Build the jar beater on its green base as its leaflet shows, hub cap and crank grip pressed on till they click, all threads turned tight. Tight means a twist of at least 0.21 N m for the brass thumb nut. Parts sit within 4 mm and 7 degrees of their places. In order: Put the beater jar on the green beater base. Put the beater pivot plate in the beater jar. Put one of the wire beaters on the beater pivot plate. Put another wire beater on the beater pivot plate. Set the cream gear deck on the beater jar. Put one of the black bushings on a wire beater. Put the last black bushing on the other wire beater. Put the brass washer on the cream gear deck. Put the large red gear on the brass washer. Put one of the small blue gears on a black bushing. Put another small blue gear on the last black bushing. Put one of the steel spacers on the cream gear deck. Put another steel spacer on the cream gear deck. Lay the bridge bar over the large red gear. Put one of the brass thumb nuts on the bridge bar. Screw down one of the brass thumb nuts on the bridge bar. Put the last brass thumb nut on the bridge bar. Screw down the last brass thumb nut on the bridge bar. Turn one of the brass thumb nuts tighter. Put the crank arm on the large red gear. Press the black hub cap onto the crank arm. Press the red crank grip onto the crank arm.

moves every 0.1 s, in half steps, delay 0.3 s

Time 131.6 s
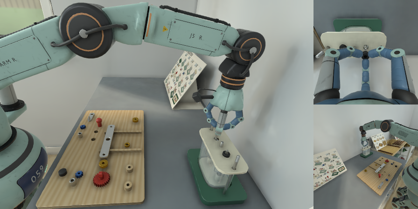C530 R553582355500600500543500590015t500484631i513507632m486508632e466512350

R498508500
R500510500
R500508500
R500508500
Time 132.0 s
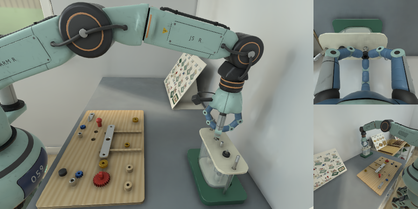C530 R552584355500600500543500590015t500484631i513507632m486508632e466512350

R500508500
R500508500
R502508500
R504510501
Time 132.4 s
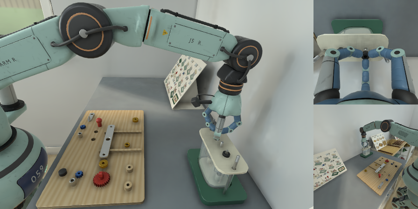C530 R552586355500600500543500590015t500484631i513507632m486508632e466512350

R504510503
R502508502
R502508500
R502508500
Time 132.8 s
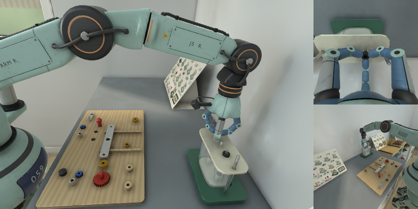C530 R553588355500600500543500590015t500484631i513507632m486507632e467513350

R500508500
R500508500
R500506500
R500508500
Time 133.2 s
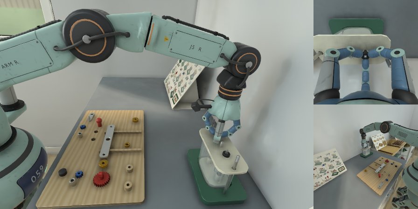C530 R553590356500600500543500590015t500484631i513507632m486507632e467515350

R500508500
hold
hold
Rt500508495i487493491m513492490
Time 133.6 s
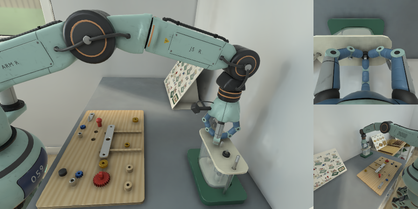C530 R553592356500600500543500590015t500484631i513507632m486507632e467515350

Rt500504498i494497497m506496496
Rt500499500i501500500m499500500
Rt500497500i502501500m498501500
Rt500495500i504502500m496503500
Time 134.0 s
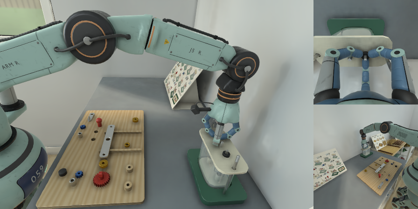C530 R553592356500600500543500590015t500484631i513507632m486507632e467515350

Rm497502500
Rt500498500i503502500
Rm498501500
Rt500499501i503502501m498502501
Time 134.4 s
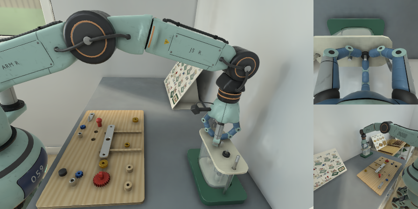C530 R553592356500600500543500590022t500480632i516508632m484509632e467515350

Rt500498501i503502501m497502501
Rt500498501
hold
Rt500499500i501501500
R500498500t500499500i501501500
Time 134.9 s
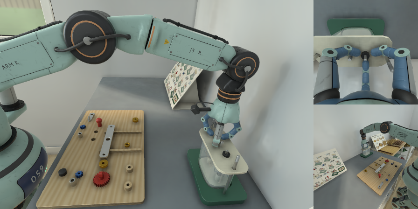C530 R553592356500600500543500590029t500478632i520511632m480511633e467515350

hold
R500498500
R500498500
hold
hold
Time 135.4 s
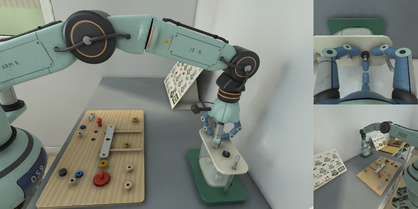C530 R553592356500600500543500590032t500476632i521512633m480512633e467515350

R496474501500502502500
R489450502500504502500
R470452506500506502500
R447470512499508504500
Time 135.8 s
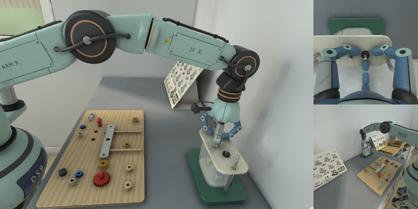C530 R553591356499600500543500590032t500476633i521512633m480512633e467515350

R427490519499510504500
R412510522501512504500
R406522521501514506500
R406530521501514506500
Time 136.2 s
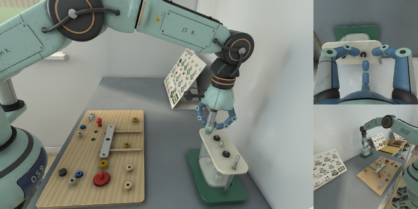C530 R544582358498600500548501588032t500476633i521512633m480512633e462504351

R408536523501514506500
R408538523501514506500
R410538521501512506500
R410536521501512506500
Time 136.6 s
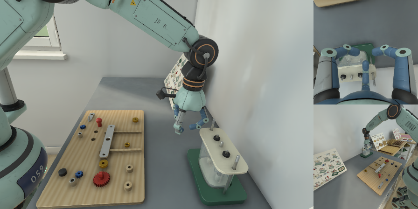C530 R524588363495600501557502582032t500476633i521512633m480512633e451488352

R411536519501514506500
R410538521501514506500
R410540521501514506500
R415540520501512504500
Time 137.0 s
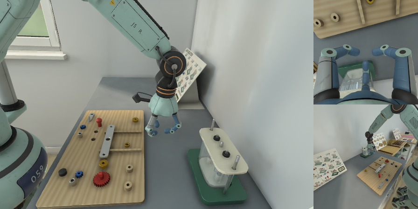C530 R504596368491600502565504576032t500476633i521512633m480512633e443480354

R421540517501512504500
R432540515501512504500
R453538511501508504500
R477534506
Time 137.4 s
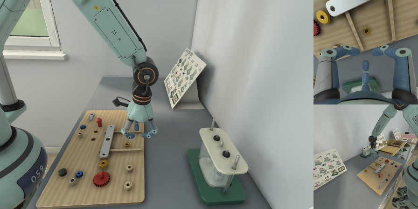C530 R484605373488599503572506569032t500476633i521512633m480512633e438476357

R491520502
hold
R500500500
hold
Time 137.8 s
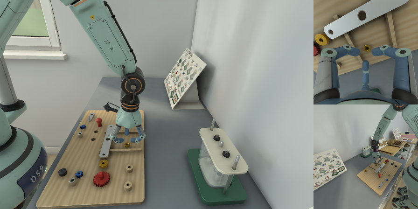C530 R475613375486599504575507565032t500476633i521512633m480512633e438477359

R500500500500502500500
hold
R500500500500500500500
hold
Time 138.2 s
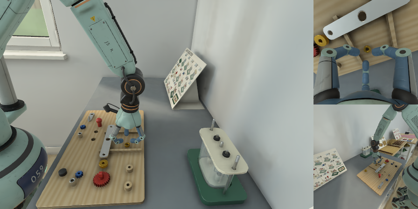C530 R475613375486599504575507565032t500476633i521512633m480512633e439477359

hold
R500502500500502498500
R500506502499504496500
R500510502497504493500
R500510502497504493500
R500510502497506493500
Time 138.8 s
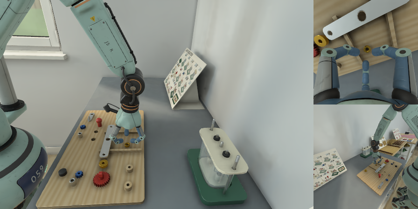C530 R475613375487599505576507565032t500476633i521512633m480512633e439477359

R500510502497506493500
R497510504497504493500
R497510504497504493500
R500510502498506491500
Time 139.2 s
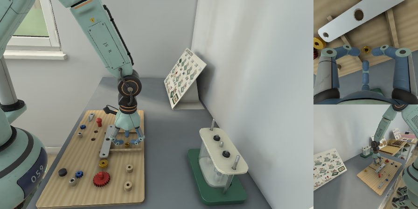C530 R475615376492600503579505562032t500476633i521512633m480512633e439477360

R500508502498506491500
R500508502
R500510500500502498500
R502510500
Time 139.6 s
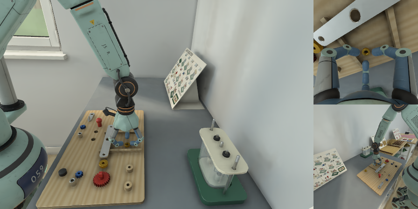C530 R475617376498600501581501558032t500476633i521512633m480512633e439477362

R500508500
R500508500
R500510500
R500510500
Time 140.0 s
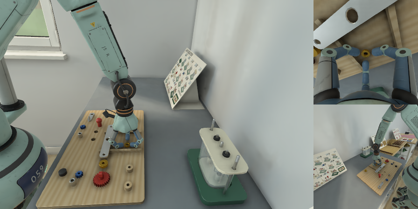C530 R475619376500600501582500557032t500476633i521512633m480512633e440478362

R500498500
hold
R500498498
hold
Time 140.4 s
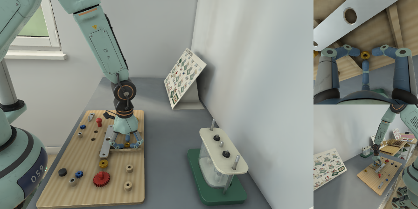C530 R475621376500600500582500557031t500477632i521512633m480512633e441479363

hold
hold
Rt500505500i496498500m505497500
hold
Rt500505500i496498500
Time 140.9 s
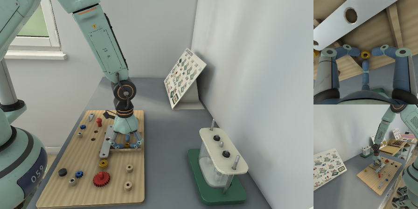C530 R475621376500600500582500557032t500476632i521512633m480512633e440479363

Rt500504500i496497500m505497500
Ri496497500m505497500
Rt500503500i496497500
Rt500499500i495498500m500500499
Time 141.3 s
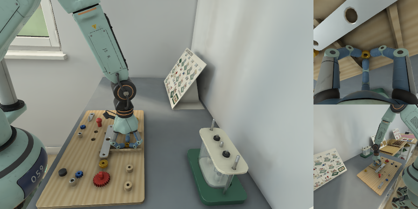C530 R475621376500600501582500557022t500481632i517510633m484509633e440479363

Rt500500499i498499499m502499498
Rt500503498i495498496m506497496
R500504500i497498497m506497497
Rt500504498i496498497m506496497
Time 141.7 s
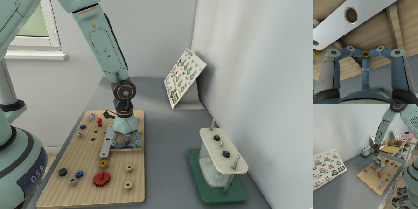C530 R475620376500600501582500557016t500483633i514508633m487508633e440479363

R500502500m507496497
Rt500505498i495497497m507495496
Rt500505497i494496496m508495495
Rt500506497i493496496m509494495
Rt500507496i492496495m509494494
Ri492495494m510493494
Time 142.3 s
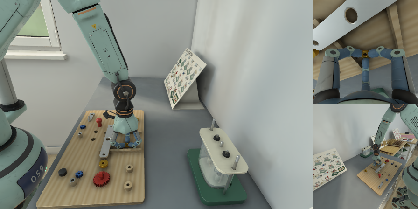C530 R475620376500600501582500557016t500483632i513507632m487508633e440479363

R504494499i491495494m510493493
R515472495500496500500t500508495i490494493m511492492
R531452490500490500500
R553446480498488500500t500510494i489494492m512492491
R570448473498486500500m513491490
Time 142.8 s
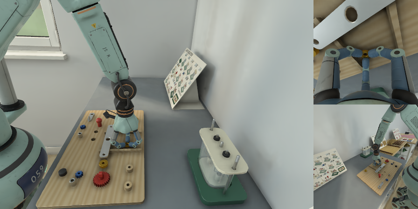C530 R476619376500600500582500557016t500483633i513507632m487508633e440479362

R583450471500484500500t500511493i488493491m514491489
R585456472500484500500
R587458470498484500500i487492490m515490488
R587460470498484500500t500512492i486492489m516489487
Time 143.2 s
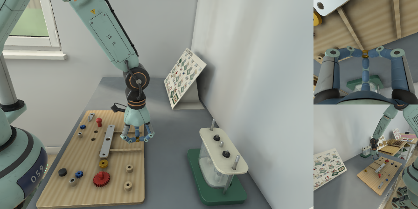C530 R489608371500600500576500565016t500483633i513507632m487508633e437475358

R585462470500484500500
R585462470500484500500
R588460468498484498500
R587462470498484498500
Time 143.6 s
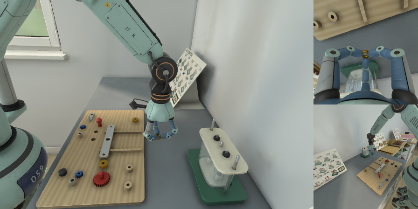C530 R508598364500600500567500574016t500483633i513507632m487508633e442478354

R587462470500484500500
R587462470500484500500
R588464468500484498500
R585468470498486498500
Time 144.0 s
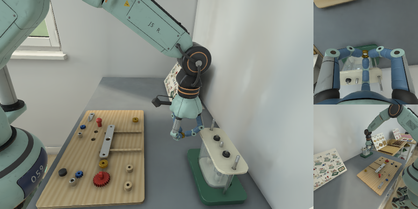C530 R527590357499600500557500582016t500483633i513507632m487507633e449485351

R576474474498488498500
R563484480500488498500
R543502486500492498500
R522516492
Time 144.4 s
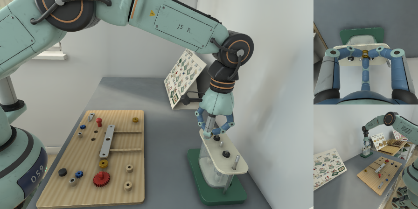C530 R546582350499600500548501588016t500483633i513507632m487507633e460499348

R509510498
hold
hold
hold
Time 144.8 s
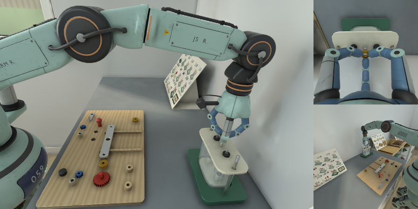C530 R554583347500600500543500590016t500483633i513507632m487507633e467513346

hold
hold
Rt500513491i486491489m516488486
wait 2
R500502500
R502506500
R502510500
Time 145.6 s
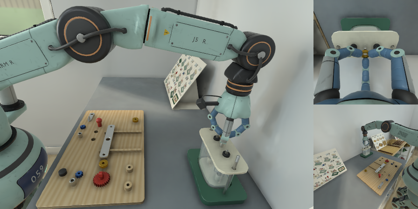C530 R554582347500600500543500590016t500483633i513507632m487507633e467513346

R500510498
R500510498502498502500
R500510500
R500512500
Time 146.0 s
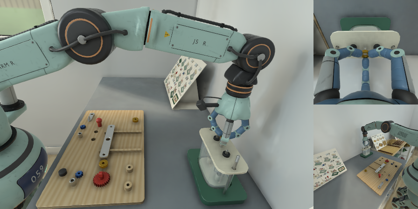C530 R554584347500600500543500590016t500483633i513507632m487507633e467514346

R500508500
R500508500
R500508500i487491490
R500508500
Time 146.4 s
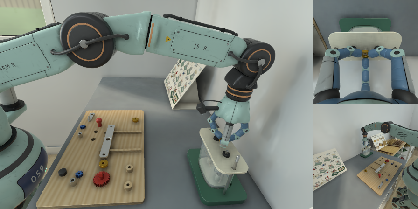C530 R554586347499600501543500590016t500483633i513507632m487507633e468516346

R500510500
R500512500
R500510500
R500510500
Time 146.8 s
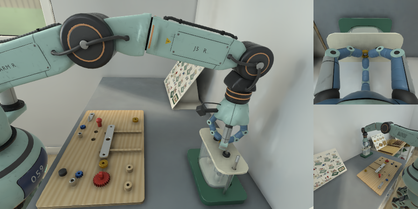C530 R554588347499600501543500590016t500483633i513507632m487507633e468516346

R500512500
R500510500
R500506500
hold
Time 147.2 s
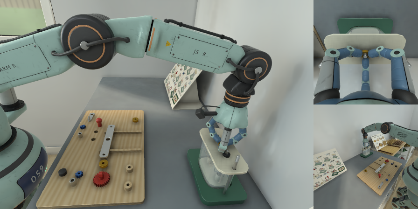C530 R554590347499600501543500590016t500483633i513507632m487507633e468517346

hold
R500502500t500509494i492494494m511491491
Rt500502499i498498499m503498499
Rt500498500i501501500m499501500
R500500500t500496500i503502500m497502500
Rt500493500i507504500m492505500
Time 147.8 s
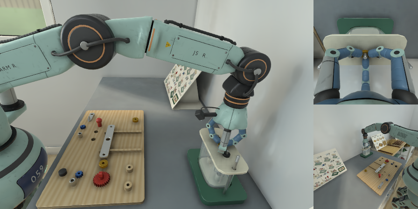C530 R554591347500600500543500590016t500483633i513507633m487507633e468517346

Ri507504500m492505500
Rt500497500
Rm498501500
Ri501501500
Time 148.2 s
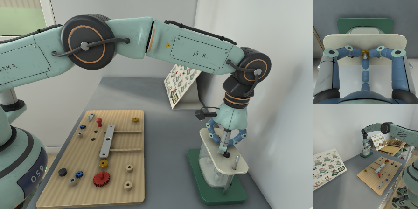C530 R554591347499600501543500590022t500479633i516509633m484509633e468517346

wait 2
R500498500
hold
R500498500
hold
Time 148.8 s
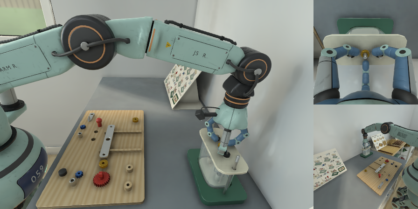C530 R554591347499600501543500590032t500476633i521512633m479512633e468517346

hold
R498476500
R490456498
R468462496
R442480493500498500500t500501500m501500500
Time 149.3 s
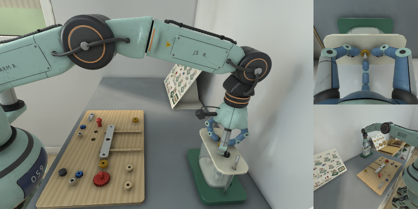C530 R554590347499600501543500590032t500476633i521512633m479512633e468517346

R418494490t500504498i496498498m505497497
R405504488500498500500t500503500i497499500m502499500
R399510487t500504498i494497497m506497497
R399516487500496502500t500499501i500500501m499500501
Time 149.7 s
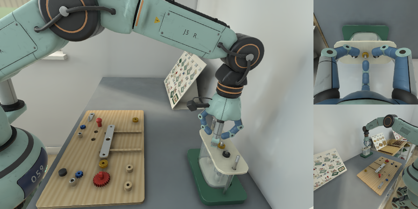C530 R545583346500600501542499591032t500476633i521512633m480512633e462503345

R399520487t500503499i496497498m505497498
R401520487500498502500t500499501i502501501m498501501
R401520487500496502500i501501501
R401520487
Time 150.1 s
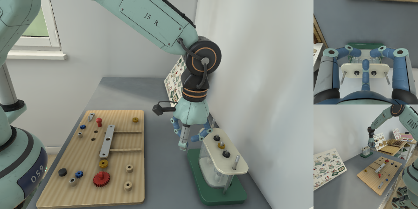C530 R523586344501600501540499592024t500479632i517510631m483510631e447483344

R401520487500498502500
R401520487498496502500
R401522487
R403524487500498502500
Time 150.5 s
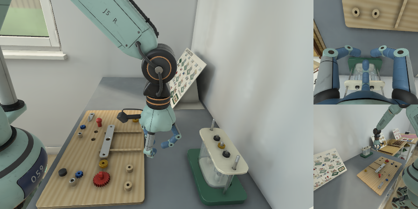C530 R501590341501600501538499593025t500479632i518510632m482510632e435472343

R403528485500496502500
R407534486
R418540490500498502500
R434546491500498500500
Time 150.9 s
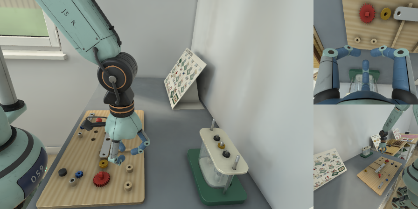C530 R479595339501600500536500593026t500479632i518511632m482510632e424466343

R460546494500498500500
R482542497
R494524499
R500508500
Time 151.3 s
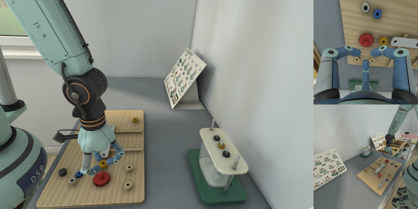C530 R462604337501600500534500594026t500479632i518511632m482510632e421464342

hold
hold
R500500500
hold
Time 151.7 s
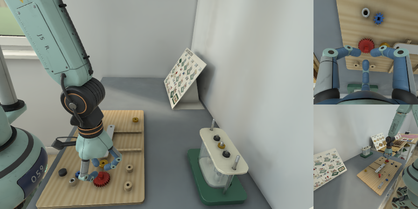C530 R461609336500600500534500594026t500479632i518511632m482510632e426466341

hold
R500502500
R500506500500502500500
R500510500500504500500
R500510500500504500500
R500510500500504500500
R500510502500504500500
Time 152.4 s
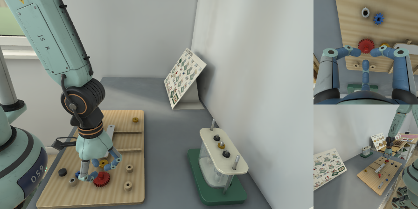C530 R461609336500600500534500594026t500479632i518511632m482510632e426467341

R500510502500504500500
R498510500500504500500
R500510500500506500500
R500508500
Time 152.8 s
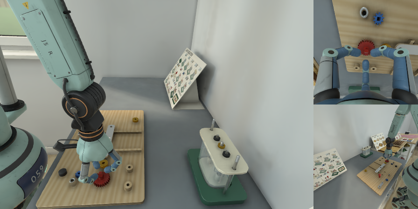C530 R461612337500600500537500593026t500479632i518511632m482510632e428468341

R500510500500504500500
R498510502500504500500
R500510502500504500500
R500510500500504500500
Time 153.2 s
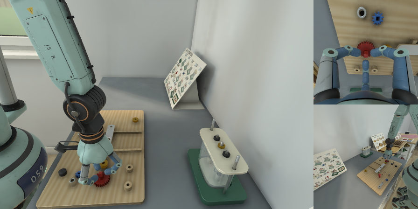C530 R461614337500600500540500592026t500479632i518511632m482510632e430469341

R500508500500504500500
R500508500
R500508500
R500506500
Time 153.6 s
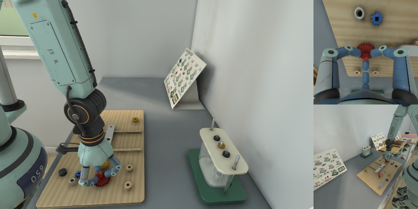C530 R461616337500600500543500590026t500479632i518511632m482510632e433471341

R500506500
R500506500
R500506500
hold
